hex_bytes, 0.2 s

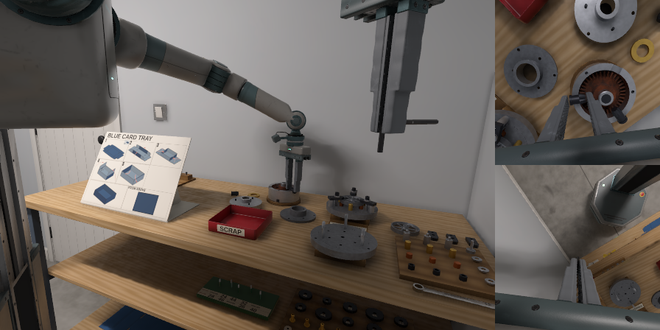R 156 19 318, 0 100 0, -42 0 91, 4. L 180 320 1062, 0 100 0, -54 0 84, 35. Base. Camera 390, 0 21 98, 100 -1 0

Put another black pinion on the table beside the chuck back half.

800800800800800800FFF809800821800800800B9E800800800
